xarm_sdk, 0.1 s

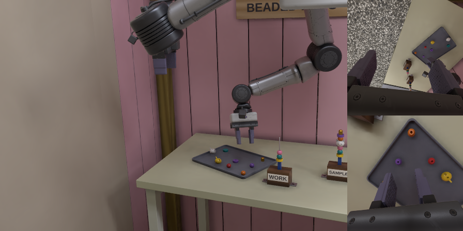R 229 -207 102, -11 33 -94, 95 31 0, 35. L 449 8 421, 0 0 -100, 0 -100 0, 94. Base. Camera 23 1317 665, 29 -92 -28, -96 -28 -6
right.set_servo_cartesian([228.8, -206.9, 101.6, -180.0, -20.5, 107.8])
right.set_gripper_position(321)
left.set_servo_cartesian([448.7, 8.1, 420.7, -180.0, 0.0, 0.0])
left.set_gripper_position(850)
base.move(0.0, 0.0, 0.0)

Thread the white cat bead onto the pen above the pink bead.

right.set_servo_cartesian([266.5, -231.3, 91.9, -179.9, -15.2, 117.7])
left.set_servo_cartesian([448.5, 8.2, 420.5, -180.0, 0.0, 0.0])
base.move(-0.1, 0.0, 0.0)
